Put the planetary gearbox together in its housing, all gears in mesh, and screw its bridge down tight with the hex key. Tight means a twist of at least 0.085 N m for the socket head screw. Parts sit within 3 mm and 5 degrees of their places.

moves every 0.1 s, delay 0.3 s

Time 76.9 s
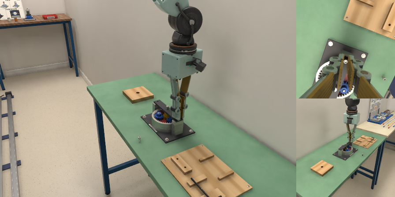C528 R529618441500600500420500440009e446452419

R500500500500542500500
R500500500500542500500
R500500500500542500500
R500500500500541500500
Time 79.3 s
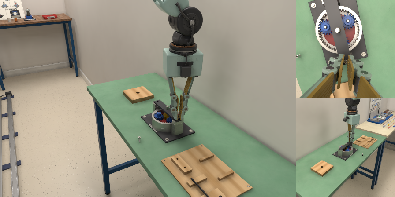C528 R529618441500600500600500504009e446452419

R500500500500542499500
R500500500500542500500
R500500500501539500500
R500500500501524500500
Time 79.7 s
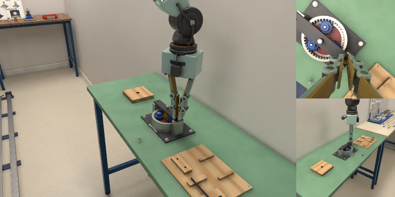C528 R529618441500600500584500445009e446452419

R500500500500508500500
hold
hold
R500500500500500499507
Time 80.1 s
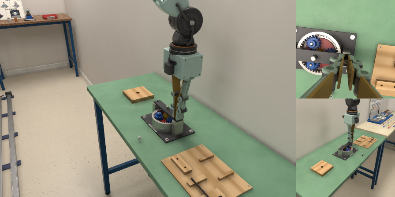C528 R529618441500600501545500411009e446452419

hold
R500500500500500500500
hold
R500500500500497500500
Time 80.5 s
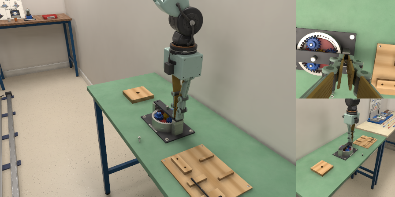C528 R529618441500600500544500410009e446452419

R500500500500482500500
R500499500500467500500
R500499500500459500500
R500499500500458500500
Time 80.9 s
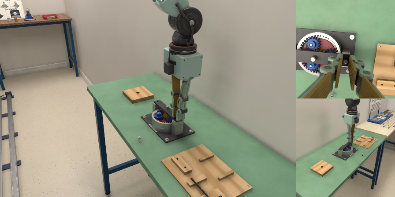C528 R529618441500600500545500411016e446452419

R500500500500458500500
R500500500500458500500
R500500500499459500500
R500500500499459500500
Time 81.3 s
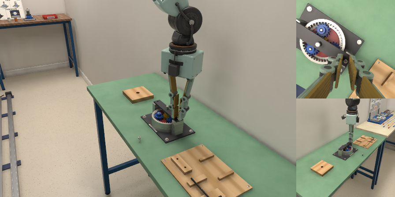C528 R529618441500600500585500448016e446452419

R500501500500458500500
R500500499500458500500
R500500500500459500500
R500500501500459500500
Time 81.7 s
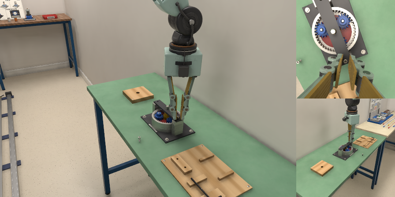C528 R529618441500600500600500507016e446452419

R500500500500458500500
R500500500500458500500
R500500500500458500500
R500500500499459500500
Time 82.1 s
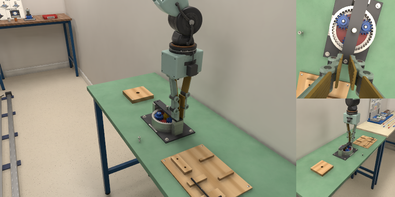C528 R529618441500600500577500564016e446452419

R500500500499459500500
R500500500500458500500
R500500499500458500500
R500500500500458500500
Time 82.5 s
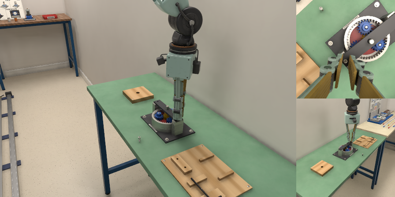C528 R529618441500600500524500597016e446452419

R500500501500459500500
R500500500500459500500
R500500499500458500500
R500500500500458500500
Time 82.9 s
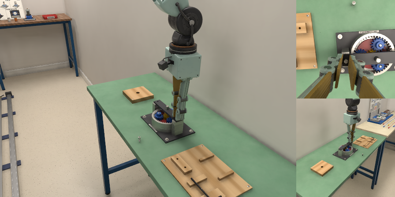C528 R529618441500600500463500593016e446452419

R500500500500458500500
R500500500499459500500
R500500500499459500500
R500500501500458500500
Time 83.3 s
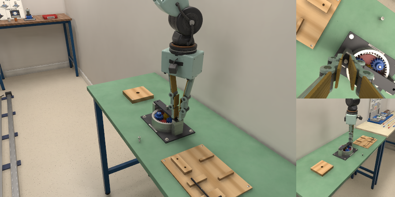C528 R529618441500600500416500554016e446452418

R500500500500458500500
R499500499500459500500
R500500500500459500500
R500500500500458500500
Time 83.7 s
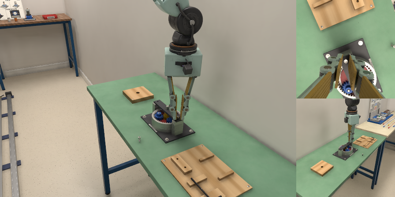C528 R529618441500600500400500494016e446452419

R500500500500458500500
R500500500500459500500
R500500500500459500500
R500500500500458500500
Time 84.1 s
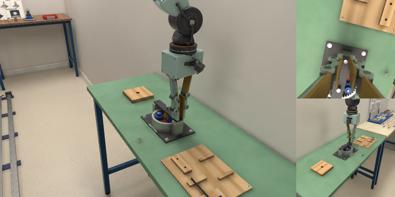C528 R529618441500600500422500437016e446452419

R500500500500458500500
R500500500500463500492
R500500500500479500500
hold
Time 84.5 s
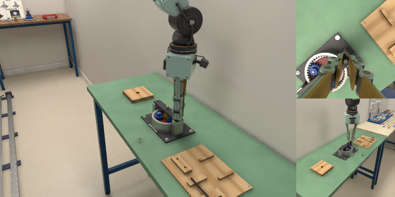C528 R529618441500600500474500404016e446452419

hold
hold
hold
R500500500500505500500
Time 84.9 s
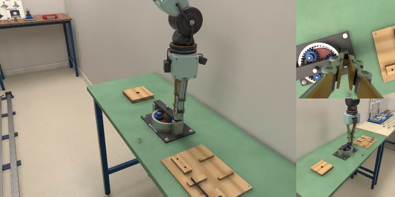C528 R529618441500600500508500400009e446452419

R500500500500521500500
R500500500500535500500
R500500500500541500500
R500500500500542500500
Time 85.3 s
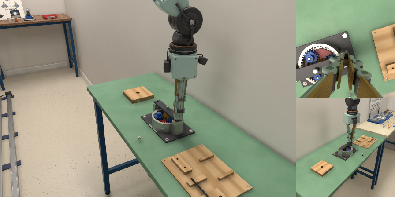C528 R529618441500600500501500400009e446452419

R500500500500542500500
R500500500500542500500
R500500500500542500500
R500500500500542500500
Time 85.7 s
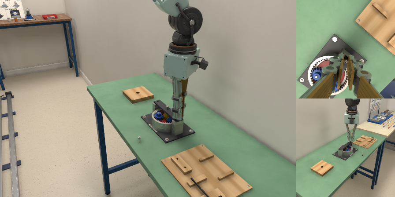C528 R529618441500600500444500417009e446452419

R500500500500542500500
R500500500500541500500
R500500500500541500500
R500500500500542500500
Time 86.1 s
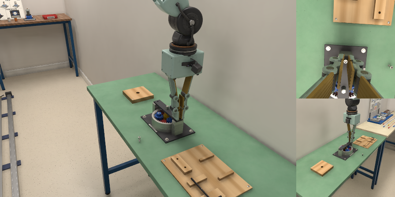C528 R529618441500600500406500466009e446452419

R500500500500542500500
R500500500500542500500
R500500500500541500500
R500500500500541500500
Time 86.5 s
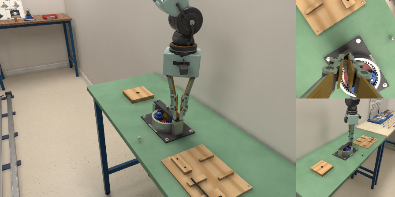C528 R529618441500600500404500527009e446452419

R500500500500542499500
R500500500500542499500
R500500500501541500500
R500499500501541501500
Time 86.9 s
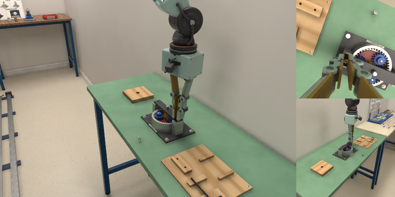C528 R529618441500600500438500578009e446452419

R500499500500542500500
R500499500500542500500
R500499500500542500500
R500499500501542500500
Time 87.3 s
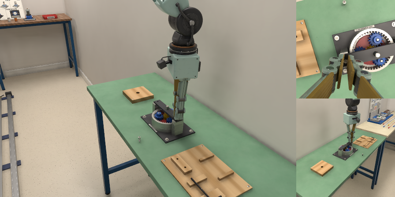C528 R529618441500600500495500600009e446452419

R500499500500541500500
R500499500500541500500
R500499500500542500500
R500499500501542500500
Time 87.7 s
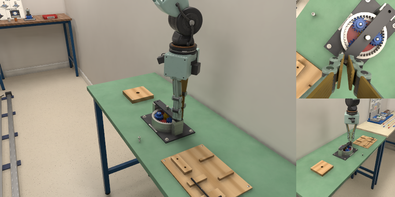C528 R529618441500600500555500584009e446452419

R500499500500542500500
R500499500500542500500
R500499500500541500500
R500499500501541500500
